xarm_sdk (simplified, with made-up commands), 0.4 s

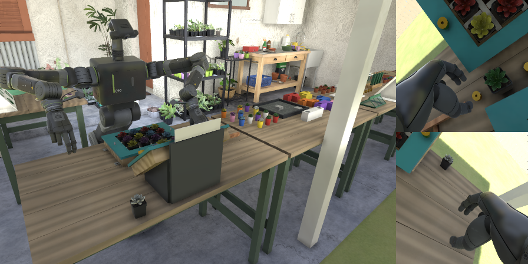R 550 -420 162, 0 0 -100, 100 0 0, 57, tips 15 11 125, 24 82 125, 6 83 126, -10 40 66, -21 39 60. L 607 149 81, 0 0 -100, -100 1 0, 44, tips 15 -17 124, 24 -76 125, 7 -76 125, -10 -40 66, -21 -39 60. Base. Camera 1520 -559 627, -72 56 -41, 61 80 3
right.set_servo_cartesian([549.7, -420.1, 162.4, 179.9, -0.1, 90.1])
right.set_gripper_position(504)
right.move_thumb(15.3, 10.5, 124.6)
right.move_index(24.1, 82.2, 125.3)
right.move_middle(5.9, 82.7, 125.7)
right.move_ring(-9.9, 40.4, 66.1)
right.move_little(-21.5, 38.6, 59.6)
left.set_servo_cartesian([607.2, 149.2, 81.0, 179.8, 0.1, -90.3])
left.set_gripper_position(393)
left.move_thumb(14.8, -16.8, 124.3)
left.move_index(24.2, -76.5, 125.3)
left.move_middle(6.7, -75.9, 124.8)
left.move_ring(-9.9, -40.1, 65.9)
left.move_little(-21.1, -39.4, 59.8)
base.move(0.0, 0.0, 0.0)

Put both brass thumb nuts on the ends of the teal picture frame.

right.set_servo_cartesian([549.8, -420.3, 162.4, 179.9, -0.1, 90.1])
right.move_thumb(15.2, 10.8, 124.6)
right.move_index(23.9, 81.8, 125.3)
right.move_middle(5.8, 82.9, 125.7)
right.move_ring(-10.0, 40.7, 65.9)
right.move_little(-21.0, 39.1, 59.3)
left.set_servo_cartesian([607.6, 148.6, 34.1, 180.1, 0.3, -89.8])
left.set_gripper_position(273)
left.move_thumb(15.9, -29.1, 122.3)
left.move_index(23.2, -68.8, 124.3)
left.move_middle(5.7, -69.0, 123.9)
left.move_ring(-9.9, -40.0, 65.8)
left.move_little(-21.7, -39.5, 59.4)
base.move(0.0, 0.1, 0.0)
